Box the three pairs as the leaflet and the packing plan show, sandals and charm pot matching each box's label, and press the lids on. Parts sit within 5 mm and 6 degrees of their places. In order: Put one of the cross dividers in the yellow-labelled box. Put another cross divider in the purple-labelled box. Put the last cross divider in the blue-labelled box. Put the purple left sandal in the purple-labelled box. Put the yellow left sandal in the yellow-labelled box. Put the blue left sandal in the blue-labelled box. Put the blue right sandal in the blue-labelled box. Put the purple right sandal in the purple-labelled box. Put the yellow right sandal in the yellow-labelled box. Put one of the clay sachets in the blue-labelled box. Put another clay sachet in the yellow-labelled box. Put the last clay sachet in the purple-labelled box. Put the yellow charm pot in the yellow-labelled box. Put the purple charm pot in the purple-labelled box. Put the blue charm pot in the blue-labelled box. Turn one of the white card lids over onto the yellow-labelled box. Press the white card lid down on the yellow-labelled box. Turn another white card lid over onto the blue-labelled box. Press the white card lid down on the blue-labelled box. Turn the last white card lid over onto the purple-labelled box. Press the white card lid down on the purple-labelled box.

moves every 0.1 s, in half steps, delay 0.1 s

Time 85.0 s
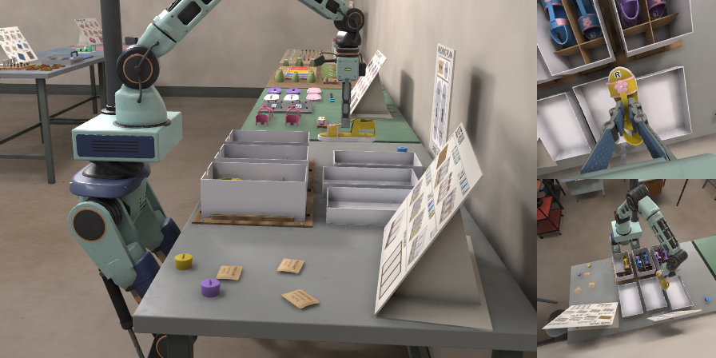C516 R555579686501600501510499599010e481473660

R417482412
R415488412
R415492412
R417496412
R419498413
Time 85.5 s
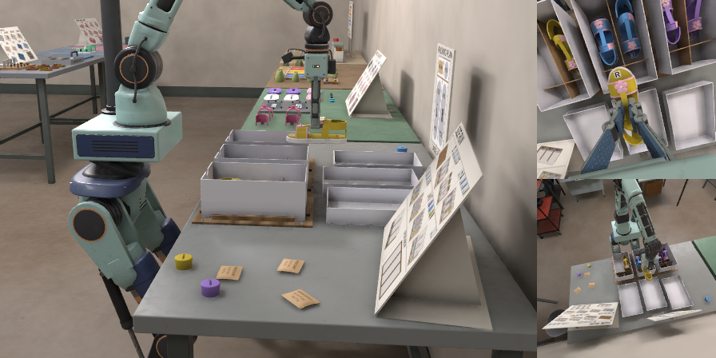C516 R531575662501600501510499599010e460457649

R416502410502500501500
R417504412
R415506412
R415508412
R415510412
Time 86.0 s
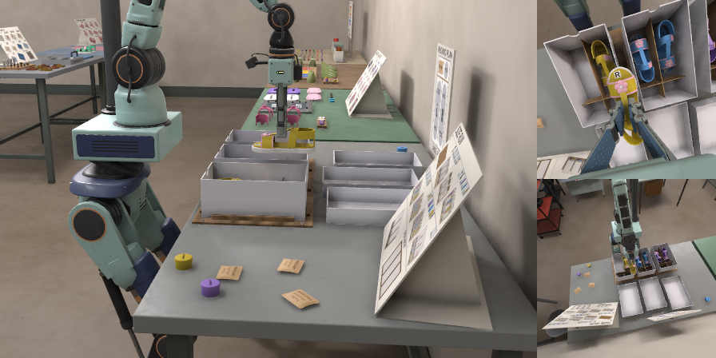C516 R508576637502600502510498599010e441450644

R416514410
R419514413
R432512427
R447510444497500501500
R472504469
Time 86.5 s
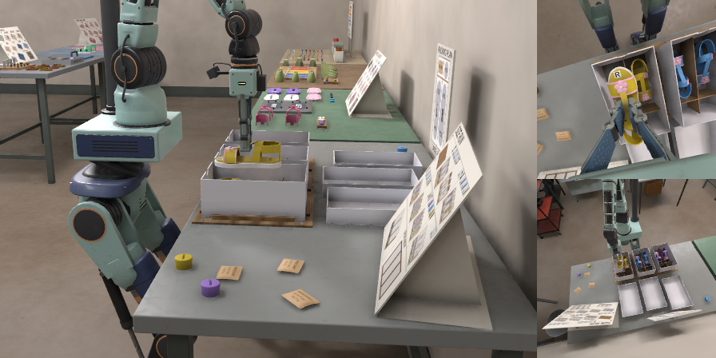C516 R486580615501600502510498599010e430448643

R491500490
hold
hold
hold
R505524498500496500500
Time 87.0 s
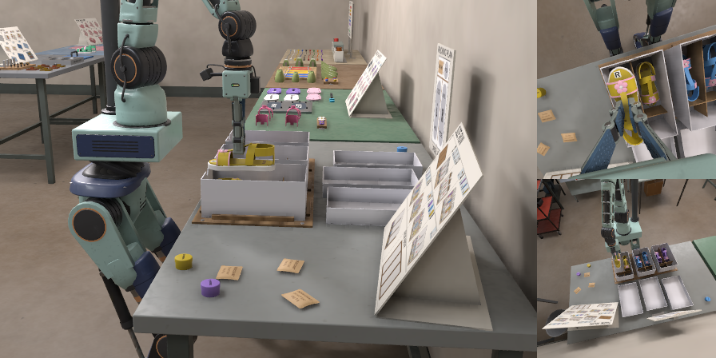C516 R484580613501600501510499599010e429448643

R509548495
R509562495500498500500
R503566499
R497570501
R498570499
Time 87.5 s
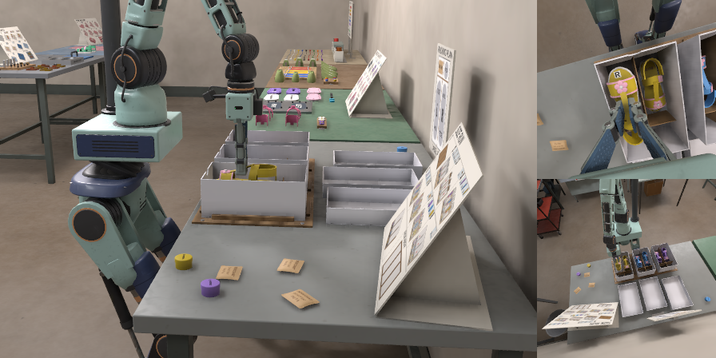C516 R485595612500600501508499600010e441451636

R501562498
R500554500500500500510
R499532502
hold
hold
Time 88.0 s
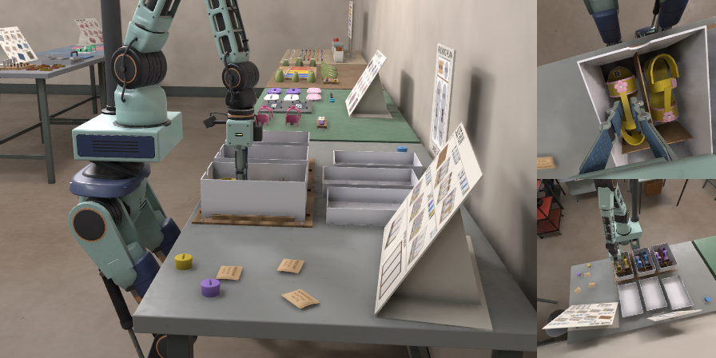C516 R485608612501600501508499600021e455457629

hold
hold
R498468499
R499434497
R498414495
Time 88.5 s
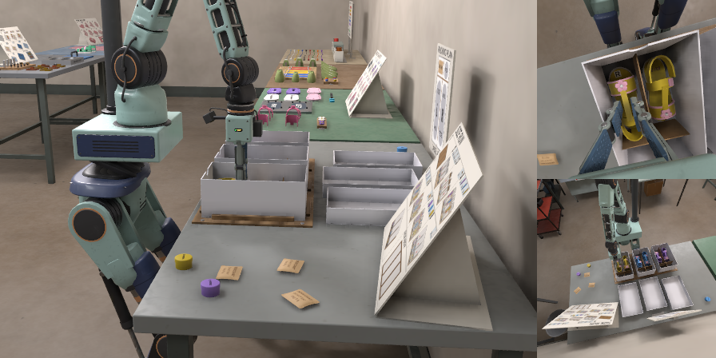C516 R485603612501600501508499600020e452456630

R500414485497496503500
R499438450488478513500
R498468415479458526539
R498490393475448531500
R499496385472444532500
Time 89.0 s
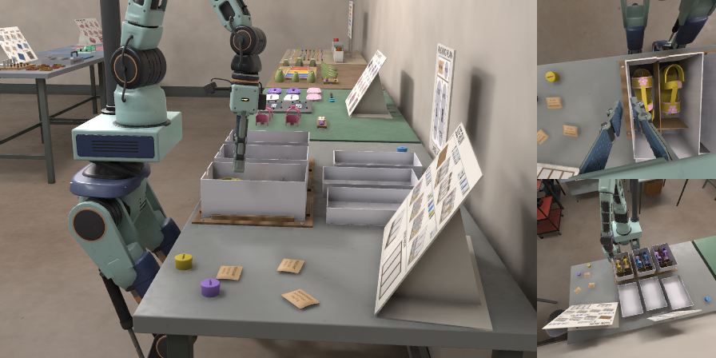C516 R484587599490599489486509599024e441451637

R498498383473444530500
R500500383475444529500
R500508394478442528500
R500518403480438529500
R501534406480436529500
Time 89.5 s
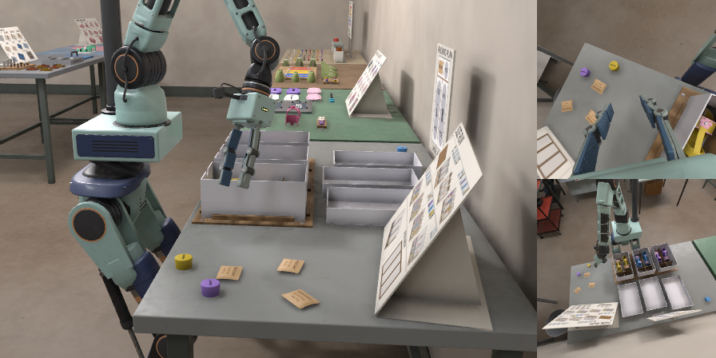C516 R483588569478589460434517574059e455456631

R502550404481436527500e567544478
R502564404486438524500e575554474
R503572408489442521500e590570487
R502568425491450516500
R502556447495462513500
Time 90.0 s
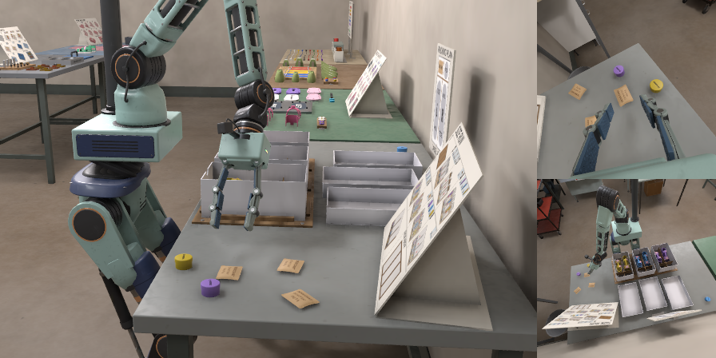C516 R483604543487578439403504525059e474470625

R500532472497478507500
hold
hold
R502500501
R501502498
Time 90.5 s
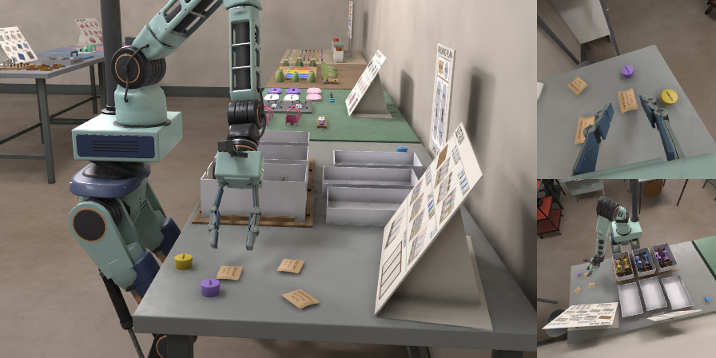C516 R483610538492576436401500512059e480477621

R500510496
R500520494
R500526485
R496528477
R497530475
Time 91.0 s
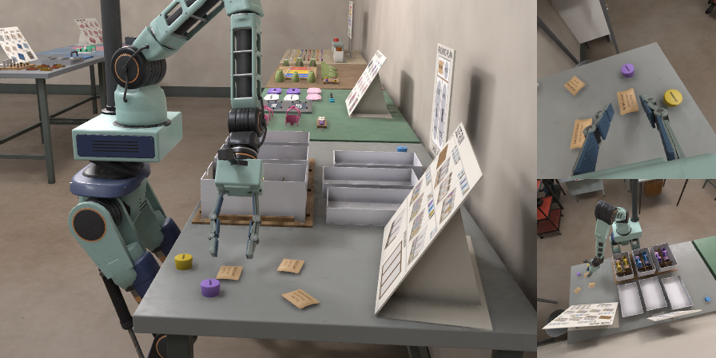C516 R483614536492576436401500512059e481480618

R498526478
R499516487
hold
hold
R499498502500500500477
hold
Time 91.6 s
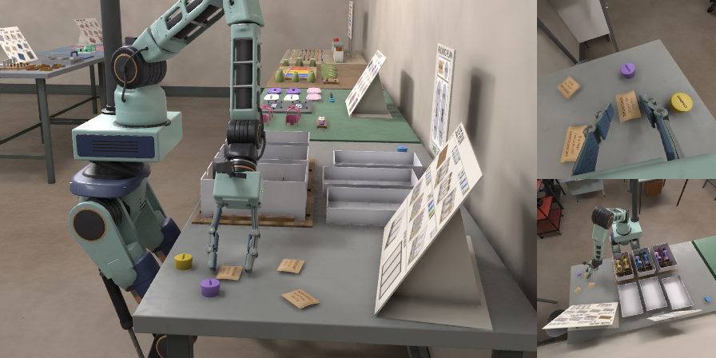C516 R482619532492576436401500512059e482485612

R500500500
hold
hold
hold
hold
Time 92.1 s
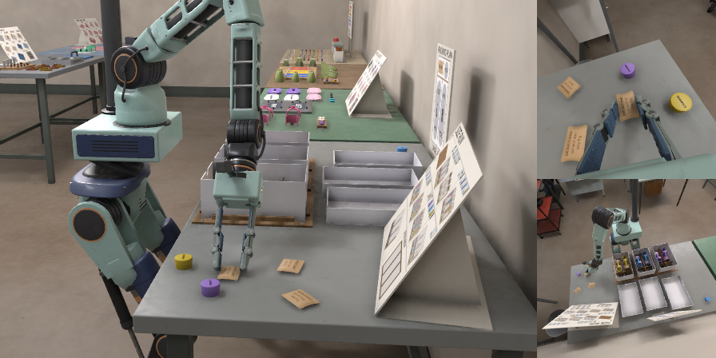C516 R482619532492576436401500512039e482485612

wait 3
R499502497
hold
hold
R500502500
hold
R500496500
R501468503
R506438507500502496500
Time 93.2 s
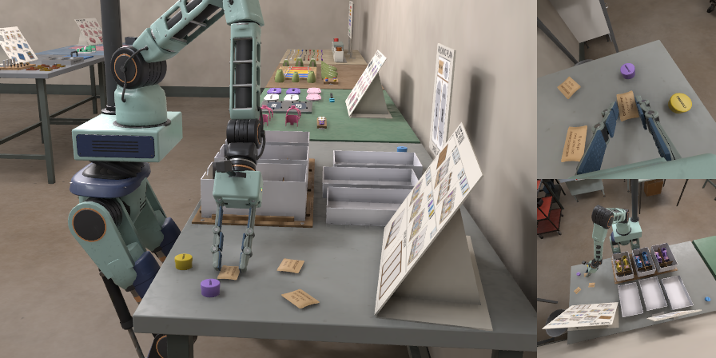C516 R482618532492576436401500512038e482485612

R521432522497520481500e488456558
R533448537492540467500e496468559
R546460547489548459500
R546464551490552455500
R544470550492554451500
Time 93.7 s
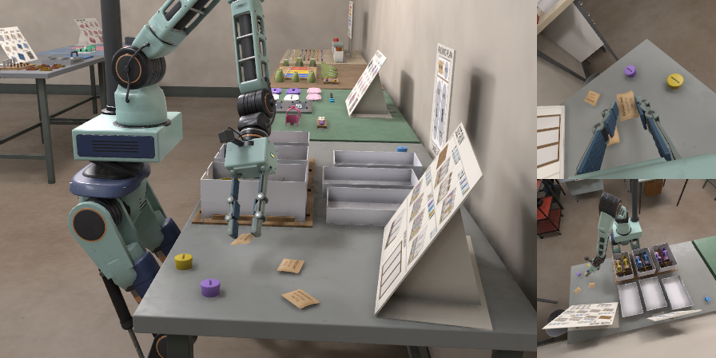C516 R491603541493574433412527539038e479474625

R542478545492554451500
R544482546492552451500
R547482549494550452500
R551484555496552451500
R554488559496552451500
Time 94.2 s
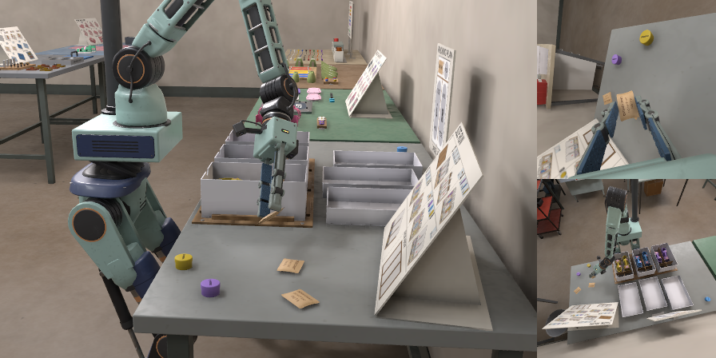C516 R503596554493573432463562569038e477470635

R557492562495552453500
R562494566496552451500
R567496570499552450500
R566496572500552452500
R566498572502552453500
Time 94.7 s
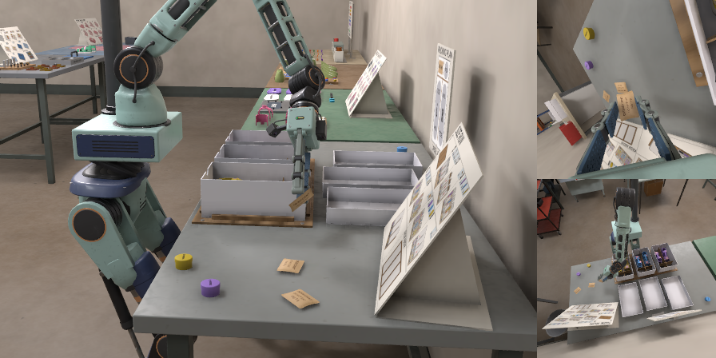C516 R520594572493574433531565569038e480471644

R567502570502552453500
R572504577502552453500
R578504584504554454500
R572508577505554455500
R564512567505556455500
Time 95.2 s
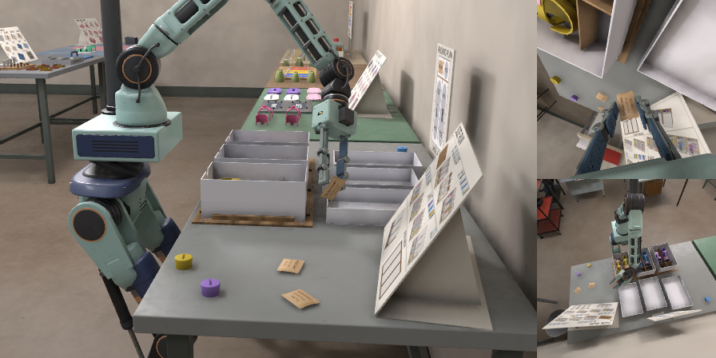C516 R540595593493578438584538539038e485476653

R550514553506556457500e519524512
R537516541507554462500
R523516524508546469500
R514514514506534474500
R505508504504518484500
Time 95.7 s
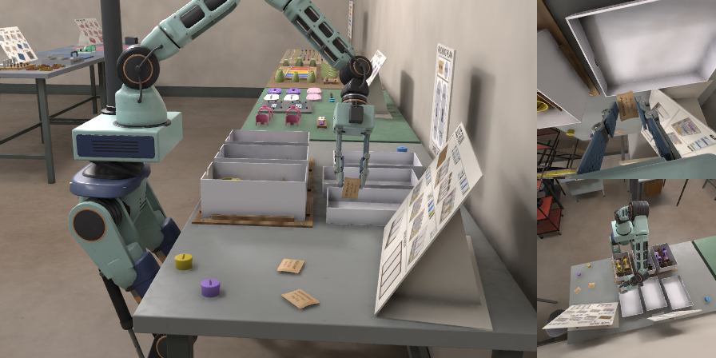C516 R551599605493584447600504494038e490483657

R501502503
hold
hold
R501522498
R502544496502498501500
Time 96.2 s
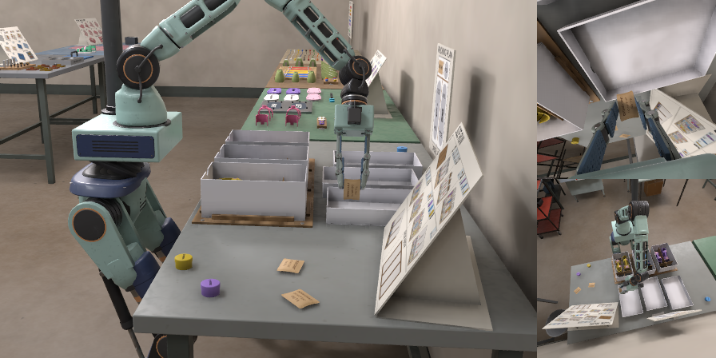C516 R552600605495585448599499489038e490483658

R502550494
R503542493
R500534489
R500524489500500500518
R499512493
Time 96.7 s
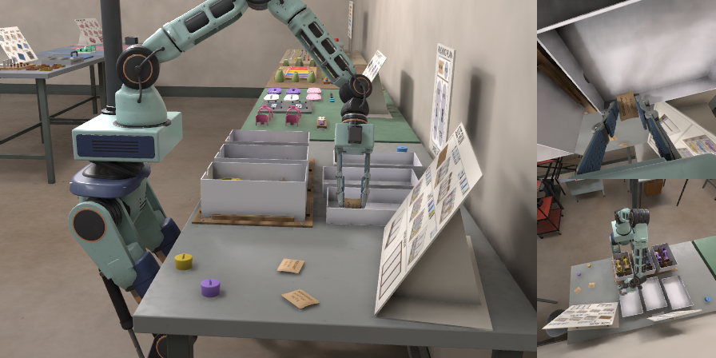C516 R552611603494586448599500489038e495490657

hold
hold
hold
hold
R501474509
R502448516502498501500
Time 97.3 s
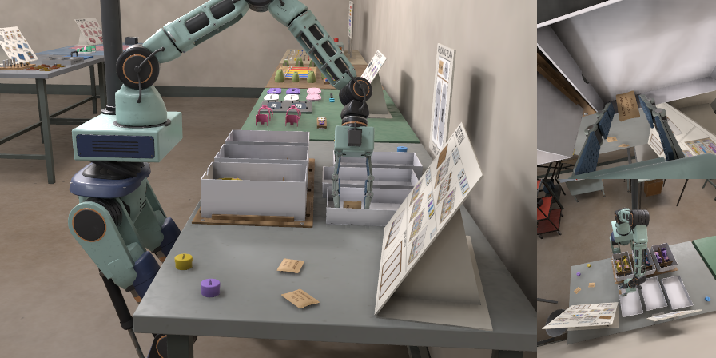C516 R552612603494586448599500489056e495491657

R501436509507490509500
R498442495515482521474
R500460489527472530500
R498476488535462536500
R497486486542454534500
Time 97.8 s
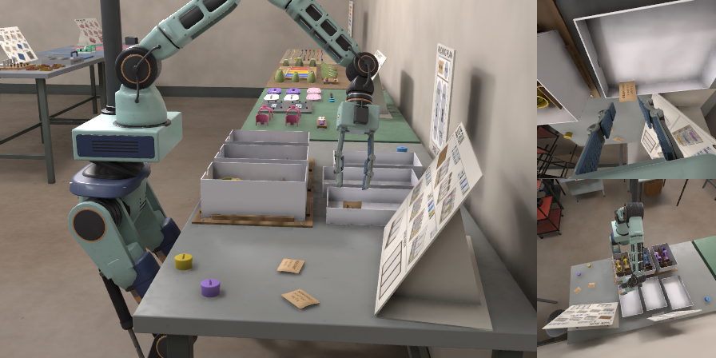C516 R552598604489590457599514504045e491483649

R498488484546450530500
R499490482546450519500
R499496482547450511500
R498500484549446502500
R500504485547446495500
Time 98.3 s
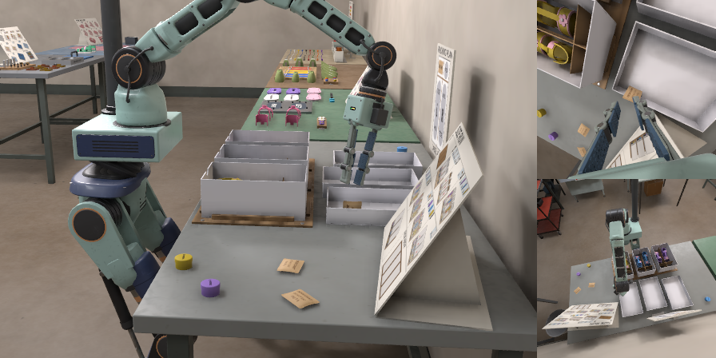C516 R551595599480597489580523555030e489486626

R499506487544446488500
R500510485542444480500e465516417
R500512485537446472500e459516414
R500516483535448467500e456518422
R500516485529454466500e459520431
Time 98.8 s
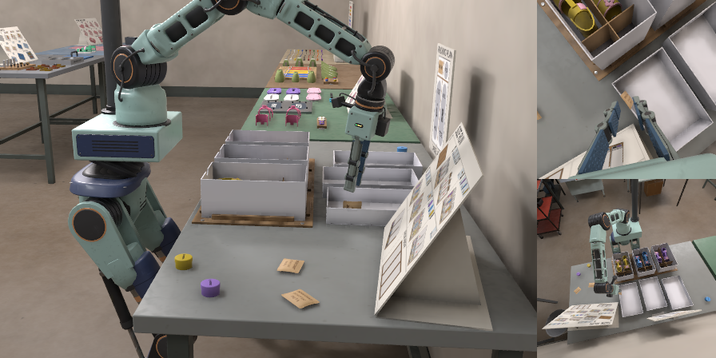C516 R551597595491597520541485590030e481491603

R500514489521464470500
R500508494512480481500
hold
R502500501500498500500
R500500500
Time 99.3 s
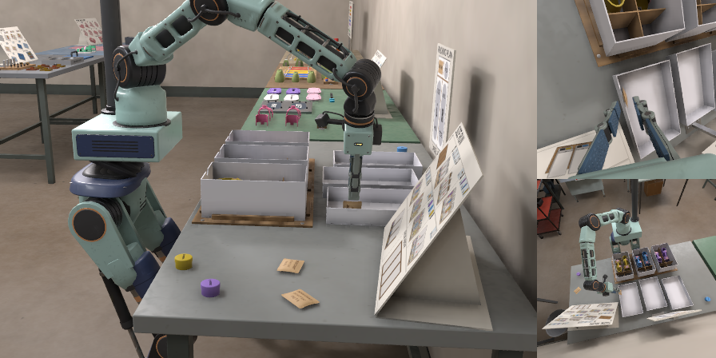C516 R551600593504593536510464593030e474495592

hold
hold
hold
R498518504500502500500
R497536507
R497540512
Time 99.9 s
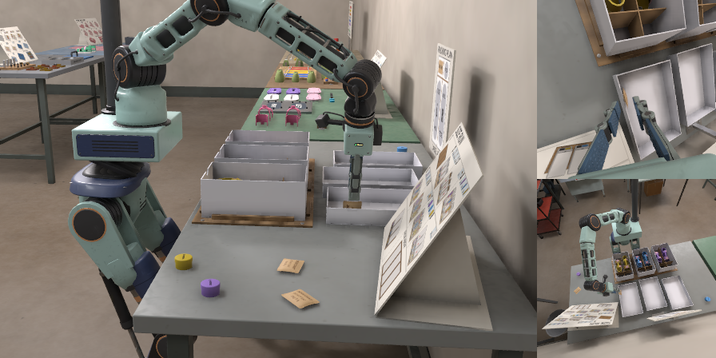C516 R551601593504593535510464593030e474495592

R499534513
R501522509
hold
hold
R500498500500500500476
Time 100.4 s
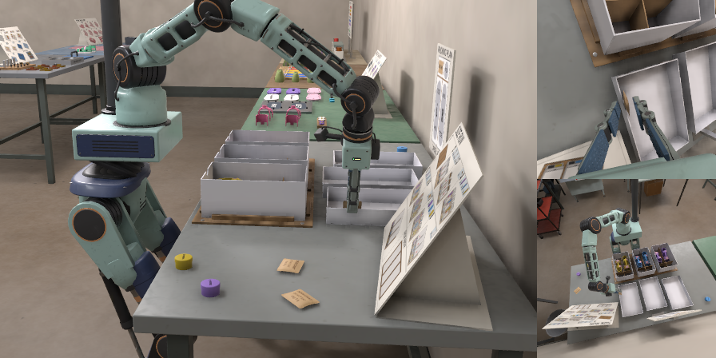C516 R551608595504593535511464593030e476498591

R500500500
hold
hold
hold
hold
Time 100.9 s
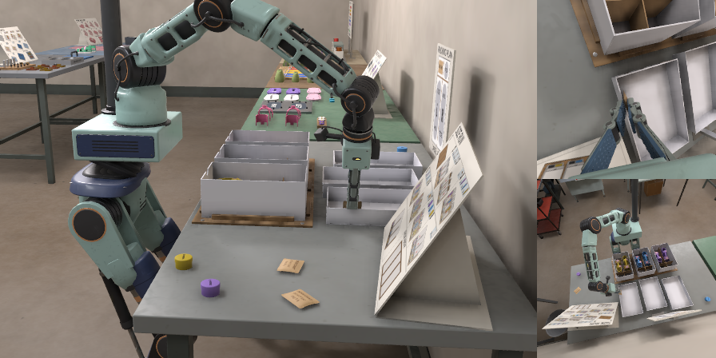C516 R551608595504593535511464593007e476498591

hold
hold
R498470488
R496440483
R489422506
R481420537
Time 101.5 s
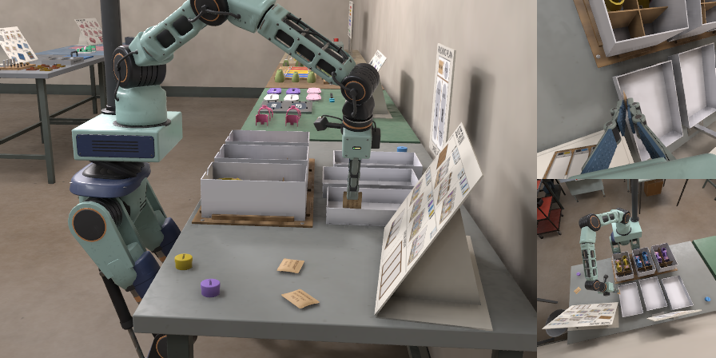C516 R550600593504593535511464593006e474495592

R474424569
R470434591
R467450603502498501500
R466462609e468444541
R465474613502498501500e472452543
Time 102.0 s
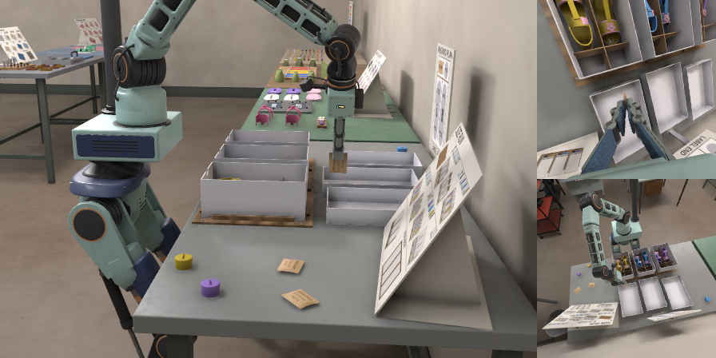C516 R542582616504593535510464593006e465476602

R464482611e478458545
R464488611e481464546
R466494611e486468546
R464498615e488472545
R462498616e490476546
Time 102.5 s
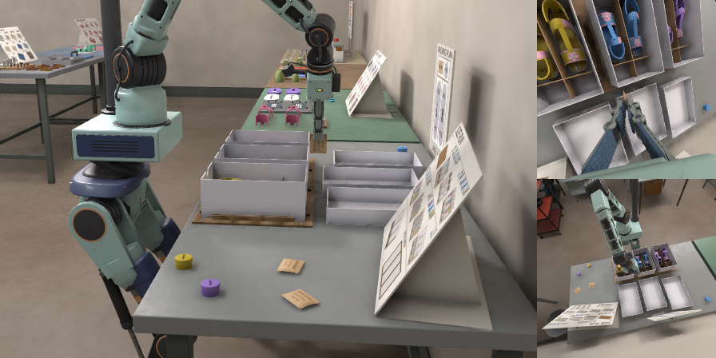C516 R533579647504593536509464593006e459464615

R464498611e493480545
R465500607e498484542
R472500590499498502500e499490534
R479500567e500494526
R488500536
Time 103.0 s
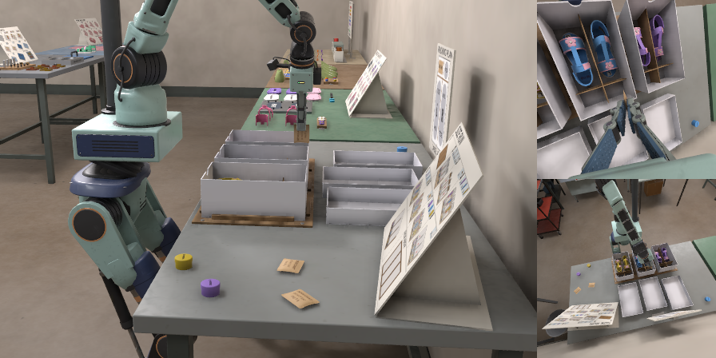C516 R524578676503594535509465593006e457458627

hold
hold
hold
R515522500
R525546502503502499500
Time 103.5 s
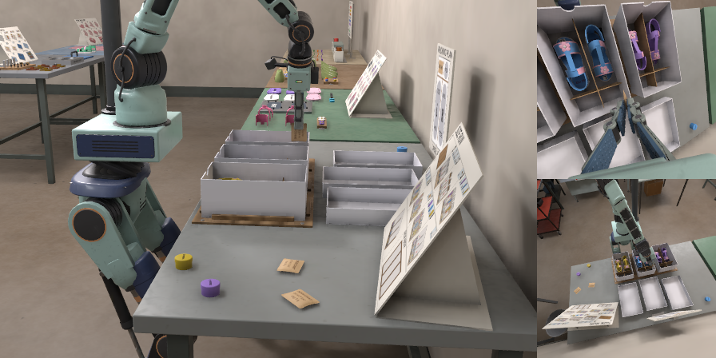C516 R523579678503593536509464593006e457458629

R520568504
R507578505
R499596513
R501600509
R499588502495500502500
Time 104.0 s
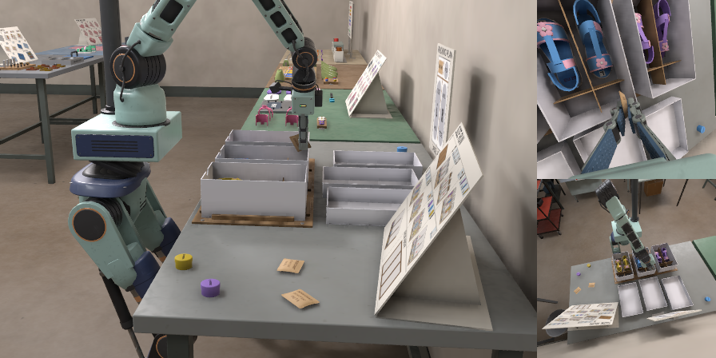C516 R526597681504592538509462592007e470467625

R503552503496500500507
R502528501
hold
hold
R498494499
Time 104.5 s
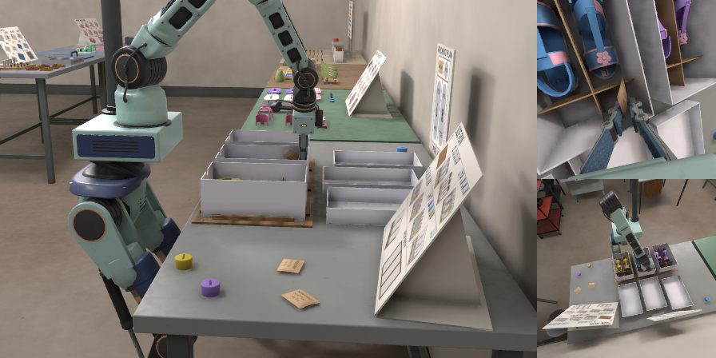C516 R527608681503593536509464593014e478474627

R500486496
R499474491
R499466487
R501470487
R500482494
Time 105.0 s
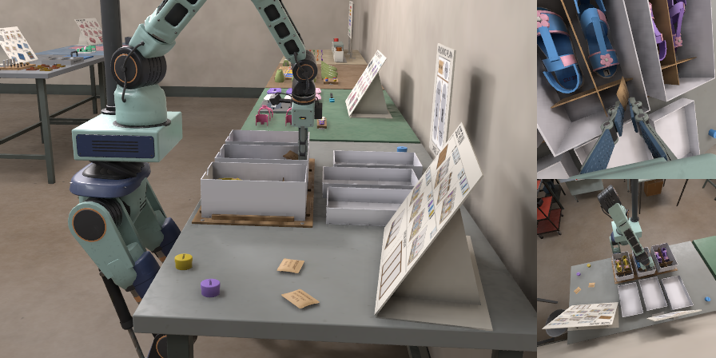C516 R527602679504593536509464593014e475470626

hold
R500500500
hold
hold
R494506500486504503497
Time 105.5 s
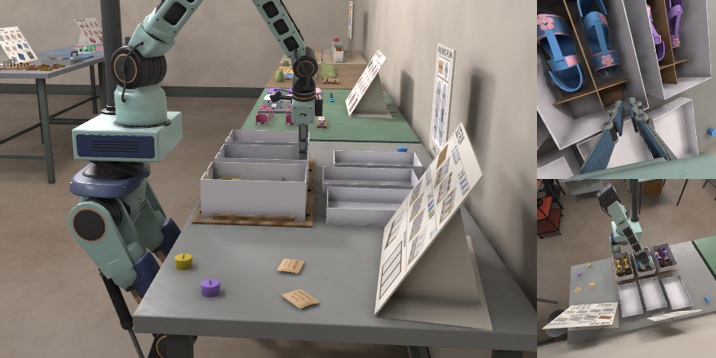C516 R527600678504593536509464593014e473469626

R488510497468506504500
R487508499459508505500
R490508498459510505500
R491522496468508504500
R493538497478504502500
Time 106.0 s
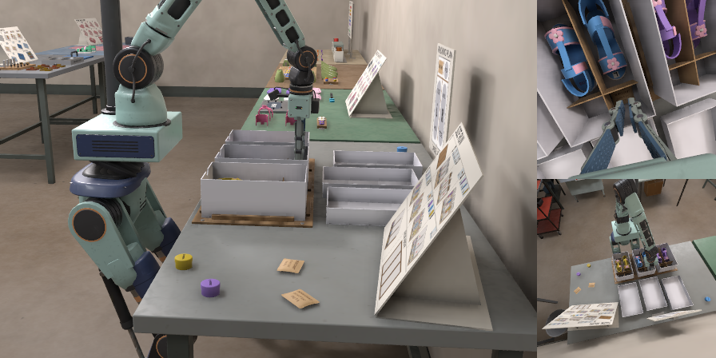C516 R524603678501600508517492598011e473465647

R496550498
R498554499496500500500
R501544498
R499528502
R498512499
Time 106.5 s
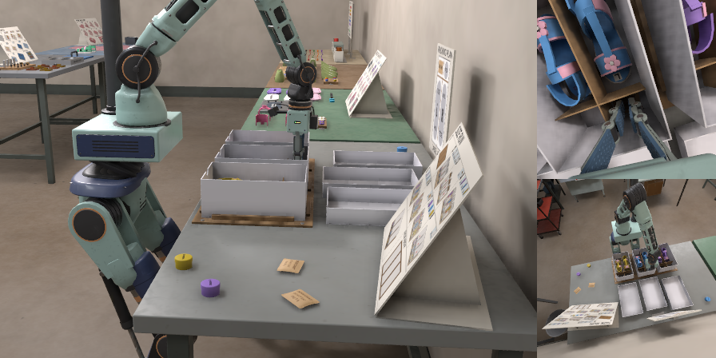C516 R523615678499600500518500598011e480471656

R498506499
R504504502500498500500
R508504501500494500500
R512504503500492500500
R513504505502492501500
